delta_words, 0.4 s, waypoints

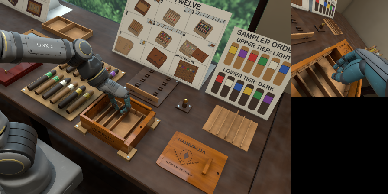R -33 595 540, 8 100 -4, 93 -9 -35, 8, tips 12 29 104, 20 50 105, 5 50 105. Base. Camera 656, 6 71 71, 100 -8 0

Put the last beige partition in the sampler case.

R right 28 up 19 away 49 tipnear 1 ccw 29 tipleft 2 open 3t500498500i500502500m500502500 B500500500
